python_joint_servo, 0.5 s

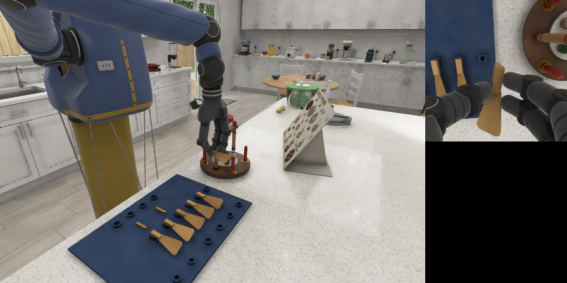R joints 110 21 -112 97 -71 17 73, 784 -19 172, 0 5 -100, -6 100 5, 10, tips 0 -16 177, 15 16 178, -15 16 178. Torso joints 778. Base. Camera 1274 -556 530, -62 67 -42, 73 68 0
arm.servo_j([1.911, 0.367, -1.949, 1.697, -1.231, 0.296, 1.266])
arm.gripper.move(0.010)
arm.move_thumb(0.000, -0.016, 0.177)
arm.move_index(0.015, 0.016, 0.178)
arm.move_middle(-0.015, 0.016, 0.178)
torso.move(0.778)
base.move(0.000, 0.000, 0.000)

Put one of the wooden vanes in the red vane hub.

arm.servo_j([1.975, 0.351, -1.898, 1.760, -1.244, 0.311, 1.743])
arm.gripper.move(0.000)
arm.move_thumb(0.000, -0.012, 0.175)
arm.move_index(0.015, 0.011, 0.176)
arm.move_middle(-0.015, 0.012, 0.177)
torso.move(0.777)
